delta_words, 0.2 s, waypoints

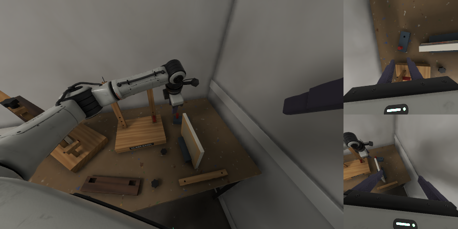R 240 105 104, 18 76 62, 96 0 -28, 128. L 6 414 468, -2 93 36, 27 35 -90, 44. Base. Head 16 45. Camera 1347, 0 71 71, 100 0 0

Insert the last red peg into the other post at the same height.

R right 0 L right 12 down 1 away 23 tipnear 3 ccw 13 tipright 8
